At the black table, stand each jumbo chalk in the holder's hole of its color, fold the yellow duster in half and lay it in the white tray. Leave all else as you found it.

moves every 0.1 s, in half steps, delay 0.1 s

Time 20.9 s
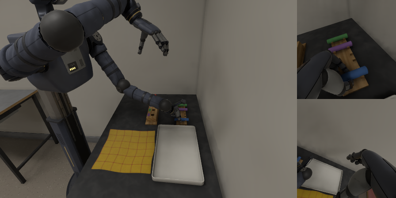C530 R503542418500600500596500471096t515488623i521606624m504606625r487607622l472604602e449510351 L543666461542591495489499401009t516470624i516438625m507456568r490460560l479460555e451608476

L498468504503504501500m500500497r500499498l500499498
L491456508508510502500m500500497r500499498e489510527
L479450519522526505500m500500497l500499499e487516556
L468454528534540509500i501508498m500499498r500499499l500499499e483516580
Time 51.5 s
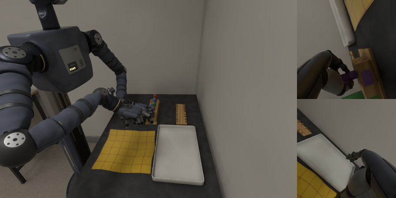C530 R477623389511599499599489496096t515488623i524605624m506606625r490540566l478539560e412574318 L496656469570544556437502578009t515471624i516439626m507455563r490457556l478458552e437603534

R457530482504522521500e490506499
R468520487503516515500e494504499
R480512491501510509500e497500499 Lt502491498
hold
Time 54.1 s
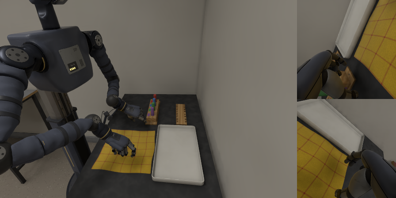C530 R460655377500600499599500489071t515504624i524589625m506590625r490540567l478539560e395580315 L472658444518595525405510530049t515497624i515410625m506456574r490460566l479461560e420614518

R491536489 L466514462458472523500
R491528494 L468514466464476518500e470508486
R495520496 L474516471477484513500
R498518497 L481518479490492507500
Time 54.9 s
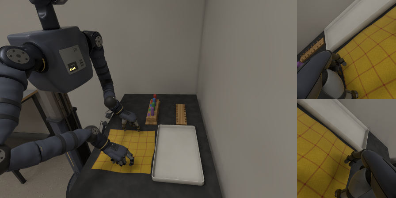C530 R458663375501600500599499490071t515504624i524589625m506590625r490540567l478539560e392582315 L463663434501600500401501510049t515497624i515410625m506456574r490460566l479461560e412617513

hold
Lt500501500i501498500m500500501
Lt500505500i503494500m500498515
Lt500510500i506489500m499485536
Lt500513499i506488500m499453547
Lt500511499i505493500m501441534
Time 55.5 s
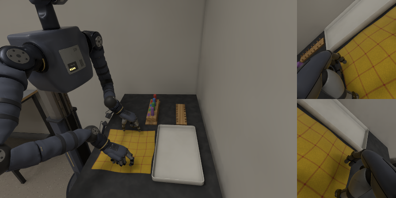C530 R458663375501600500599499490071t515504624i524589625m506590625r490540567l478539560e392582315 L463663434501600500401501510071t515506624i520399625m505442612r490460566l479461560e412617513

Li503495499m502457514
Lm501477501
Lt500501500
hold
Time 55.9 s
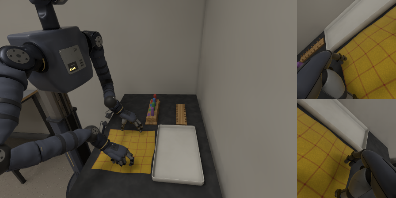C530 R458663375501600500599499490071t515504624i524589625m506590625r490540567l478539560e392582315 L463663434501600500401501510096t515512623i523394624m506395626r490460566l479461560e412617513

hold
R500504500 L498504501t500490502i500505501m500505500
R500508500 L498508501t500488502i500512501m500512500
R498510501 L498512501500498500500t500489501i500513501
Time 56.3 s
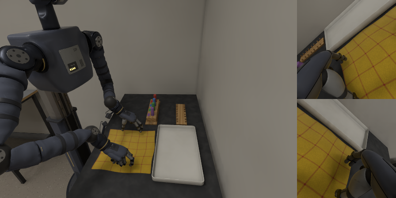C530 R458664375501600500599499490071t515504624i524589625m506590625r490540567l478539560e392582316 L463664434501600500401501510085t515503625i523403626m506402626r490460566l479461560e412616514

R498512501498498501500 L500512500i500510500m500511500
R501514502 L500512500t500494500i500501500m500502500r500500499l500500499
R501514502 L500514500t500499500i500502500m500502500r500500501l500501500
R500512500 L499514503t500495500i500503500m500503499r500500499l500500499
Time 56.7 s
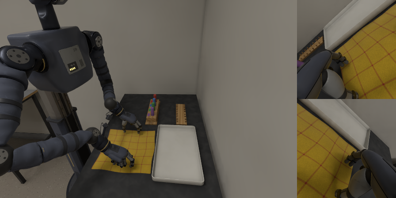C530 R458667375500600499600500491071t515504624i524589625m506590625r490540567l478539560e393583317 L463666434501600500400501509075t515497625i523408626m506407626r490460566l479461559e412617513

R498510501 L498512501t500485500i500509500m500509499r500500498l500500498
R498510501 L500510500t500497500i500501500m500502500r499500500l500499500
R500508500 L500508500t500503500i500498500r500500501l500500501
R502506499 L500506500
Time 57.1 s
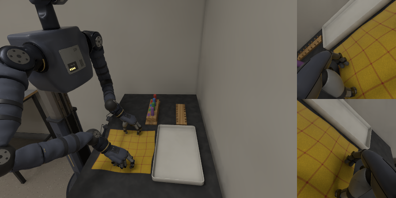C530 R458669375500600499600500491071t515504624i524589625m506590625r490540567l478539560e393584317 L463669434501600500400501509065t515492625i523412626m506412625r490460565l478461559e412617513

hold
Lt500502499
Rm501501500 Lt500503499
L500502500m501499500
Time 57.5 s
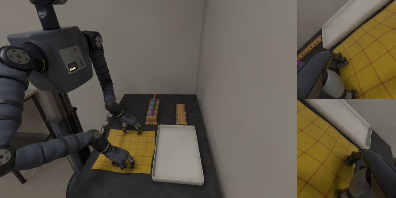C530 R458669375500600499600500491071t515504624i524589625m506589625r490540567l478539560e393584317 L463669434501600500400501509071t515496624i523411626m506411625r490460566l478461560e411617513

Lt500501500
Rt500505500i500495500m500496500 Lt500494500i500503499m501504500
R500502500t500506500m500495500 Lm500505500
Ri500495500m500495500 L500502500498500501500t500494500i500505500
Rt500505500i500495500m500495500 Lt500495500i500506500m500505500
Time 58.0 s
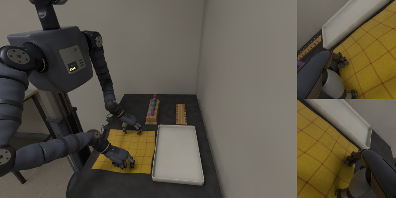C530 R459669375501600499600499491063t515507624i524585625m506587625r490540567l478539560e393584317 L463669434501600500400501509064t515492624i523414625m506413625r490460566l478461560e411617513

Ri500495500m500495500 Lt500495500i500506500m500505500
Rt500505500i500495500m500495500 Lt500495500i500505500
Rt500505500i500495500m500495500 Lt500495500i500505500m500505500
Ri500495500m500495500 Lt500495500i500505500m500505500
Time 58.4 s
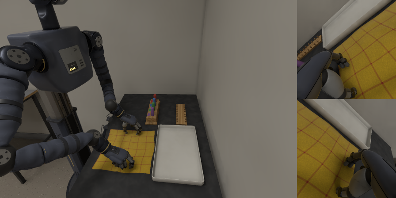C530 R458669375500600499600499491056t515510624i524579625m507584625r490540567l478539560e393584317 L463669434501600500400501509057t515489624i523420625m506415625r490460566l478461560e411617513

Rt500505500i500495500m500495500 Li500504500
Ri500495500m500495500 Lt500496500i501504500m500505500
Rt500505500i500495500m500495500 Lt500496500i501504500m500499500
Ri500495500m500495500 Lt500496500i500504500m500499500
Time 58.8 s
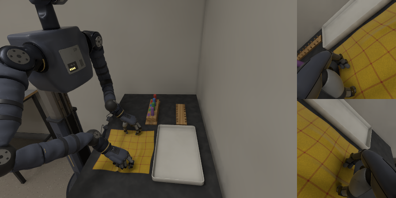C530 R458669375500600499600499491048t515514624i524573625m507580625r490540567l478539560e393584317 L463669434501600499400501509049t515486624i524427625m506417625r490460566l478461560e411617513

Rt500505500i500495500m500495500 Lt500496500i500504500
Rt500505500i500495500m500495500 Lt500495500i500504500
Rt500505500i500495500m500494500 Li500504500
Rt500505500i500495500m500494500 Li500504500
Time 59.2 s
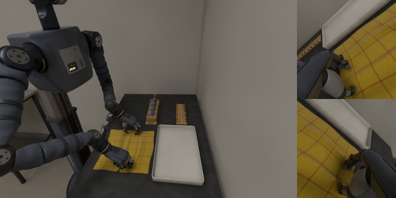C530 R458669375500600499600499491041t515516625i524567625m507577626r490540567l478539560e393584317 L463669434501600500400501509047t515484624i524431625m506415625r490460566l478461560e411617513

Rt500506500i500495500m500494500 Lt501500500i500504500
Rt500506500i500495500m500494500 Li500504500
Rt500506500i500495500m500494500 Li500504500
Rt500507500i500495500m500493499 Li500504500
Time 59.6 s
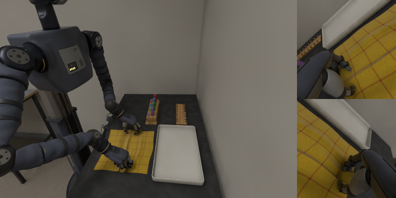C530 R458669375501600499600499491031t515521625i524561626m507572626r490540567l478539560e393584317 L463669434501600499400501509044t515485624i524436625m506415625r490460566l478461560e411617513

Rt500507500i500494500m500493499 Li500504500
Rt500507499i500494500m500493499 Li500504500
Rt500508500i500494500m500494500 Li500504500
Rt500508499i500494499m500495500 Li500505500
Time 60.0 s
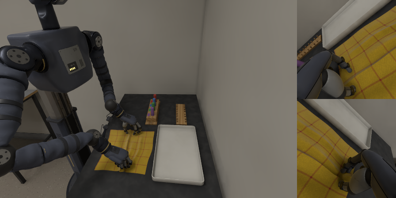C530 R458669375500600499600500491018t515526625i524554626m507564625r490540567l478539560e393584317 L463669434501600499400501509042t515485624i524441625m506415625r490460566l478461560e411617513

Rt500505500i500493499m499494500 Li500505500
Rt500503499i500494499m499494500 Li500505500
Rt500502499m500494500 Li500506500
Rm500494500 Li499507499
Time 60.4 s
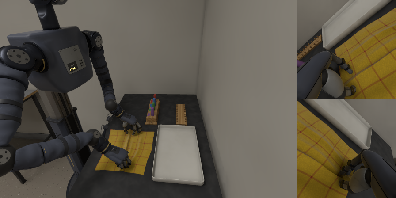C530 R458669375500600499600500491012t515527625i524548625m506558626r490540567l478539560e393584317 L463669434501600499400501509040t515485624i524444626m506416625r490460566l478461560e412617513

Rm500494499 Li499507499
Rm500494499 Lt500497500i499503499m500501500
Rm500494499 Lt500492499i499505498m500503500r500500499l501500499
Rm500494499 Lt500490499i498505498m500505500r500500497l501500497
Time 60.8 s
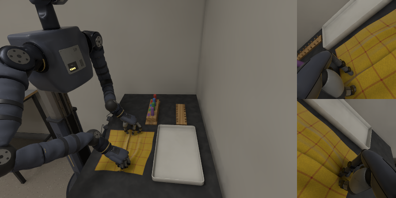C530 R459669375500600499600500491007t515527625i524546624m506552626r490540567l478539560e393584317 L463669434501600499400501509036t515484624i524451625m506415625r490460566l478461560e411617513

Rt500505499m500499499 Lt500491499
Rt501510498i499498499m499498498r500500498l501501499 Lt500494499i500499500m500506499r500500497
Rt501512498i499497499m499497498r500500497l501500497 Lt500496500i501499501m500506500r500500497l500500498
Rl501500497 Ll500500498
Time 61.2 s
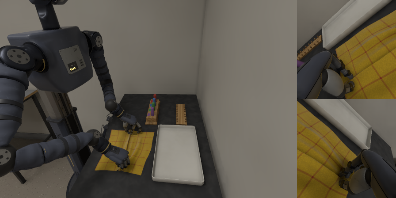C530 R458669375500600499600500491004t515528625i523545624m506550625r490540566l479539559e393584317 L463669434501600500400501509021t516474623i521458623m506419625r490460563l479461557e411617513

Rr500500497l501500497 Lt500496500i501499501m500505500r500500497l500499498
Rm500497499r500500497l501500497 Ll500499498
Rt501510498r500500497 Lt500496499m500506499r500499498l500499498
Rr500500497l500500498 Ll500499498
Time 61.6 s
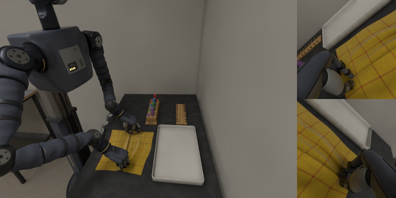C530 R458669375500600499600500491003t515530625i524546624m506550625r490540562l479539555e393584317 L463669434501600500400501509018t516472624i522457623m507422625r490460559l479460554e411617513

Rl500501498 Lt500496499m500504500r500499499
Rm500496498r500501498 Lm500503500r499499499
Rt501510497l500501499
Rl500501499 Lr500499499
Rr499501499 Lr500499499
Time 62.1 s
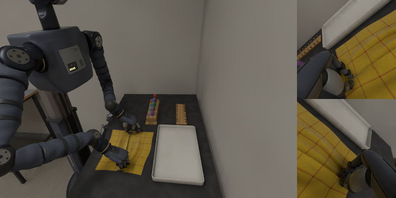C530 R458669375500600499600500491002t515530625i524546624m507549625r490542558l479541552e393584317 L463669434501600500400501509015t516471624i523456623m507427625r490458557l478459552e411617513

Lt500496500
Rr500501499
Rt501510498r500501499 Lm500502500
Lt500495499m500502500
Lm500502500
hold
hold
hold
hold
hold
Rm499497499
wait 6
Rt501513497i498496499m500495498 Lt500492498i499502499m500503499
R499502498t502521493i497493497m499492496r500500501l500500501 L500500500t501484495i498506497m499507498r500500501
Rt504530487i495488494m499487492r500501500 Lt502474490i496510495m499511496
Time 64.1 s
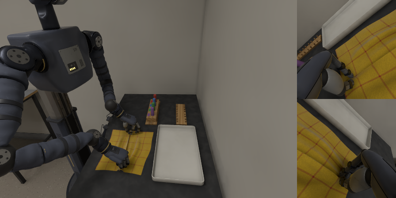C530 R458669375500600499600500491001t514531625i524546624m506549625r490542557l479541552e393584317 L463669434501600500400501509013t516470624i522456623m507429624r490458557l478459552e411617513

Rt504530487r500501499l500501499 Lr500500499
R502504499t504526489 Lr500499498l500499499
Lm500503500
Rr500500499 Lt505489496i497506497
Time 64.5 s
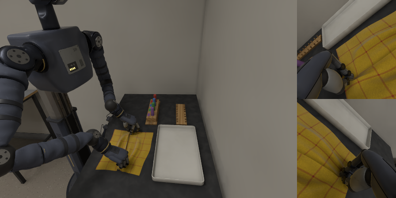C530 R458668375500600499600500491000t513540622i523546624m505546624r490543557l478542551e393584317 L463669434501600499400501509000t513454618i522460622m506439621r490457556l478458551e411617513

L503496501t504496499i499500500m500499501r500500501l500501501
L503492501t503515505i504483505m500488503r500502504
L501488502t503533506i504466504m501479503r500502508l501503505
L500484500t503536506i504462504m501479503r500501504l501502506
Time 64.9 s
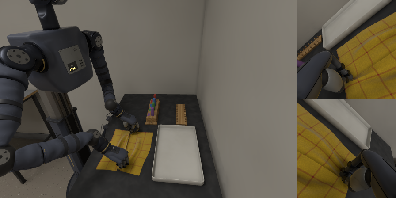C530 R458668375500600499600500491000t513540622i523546624m505546624r490543556l478542551e393584317 L463667434501600500400501509013t513465622i524446627m506428624r490459560l478460553e411617514

L500482500t502526502i500470499r500500502
L502484499t501512500i499484498m500495500r500500502l500500503
L502490499
L502492499t500501500l500500502
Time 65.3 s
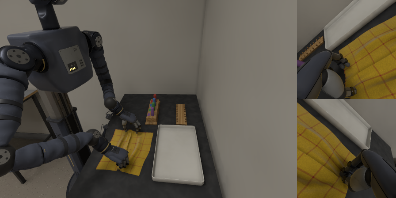C530 R458669375500600499600500491000t514544621i522544623m505544623r490543556l478542551e393584317 L463664434501600500400501509060t515491625i524416626m506416625r490459564l478461559e411617514

Lr500500502
hold
Lr500501501
hold
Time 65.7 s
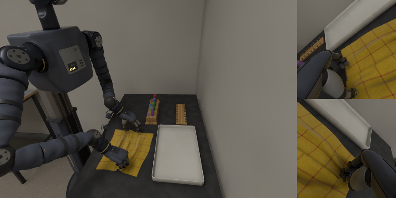C530 R458669375500600499600500491000t514545621i523544623m505544623r490543556l478542551e393584317 L463664434501600500400501509061t515491625i524415626m506416625r490460566l478461560e411617513

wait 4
L500504500
L500506500
L500512500e506498501
L500518500e506498501
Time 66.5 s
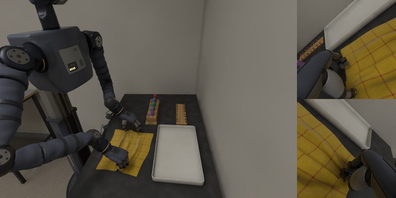C530 R458669375500600499600500491000t514545621i523544623m505544623r490543556l478542551e393584317 L463665434501600500400501509061t515491625i524415626m506416625r490460566l478461560e412616514

L500520500
L500516500
L500512500
L500508500
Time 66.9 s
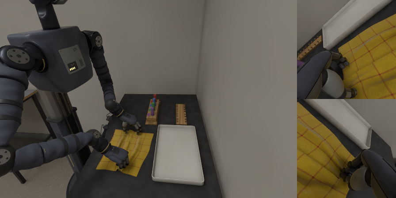C530 R458669375500600499600500491000t514545621i523544623m505544623r490543556l478542551e393584317 L463668434501600500400501509061t515491625i524415626m506416625r490460566l478461560e412616514

L500506500
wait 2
Lt500496500i500505500m500505501
hold
Li500505500m500505500
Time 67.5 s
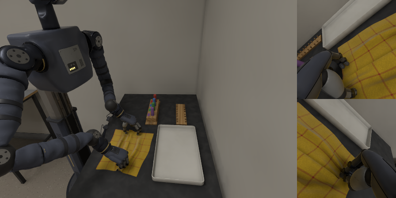C530 R458669375500600499600500491000t514545621i523544623m505544623r490543556l478542551e393584317 L463669434501600500400501509058t515490625i524418626m506416625r490460566l478461560e412616514

Lt500496500i500505500m500505500
Lt500496500i500505500m500505500
Li500505500m500505500
Lt500496500i500505500m500501500
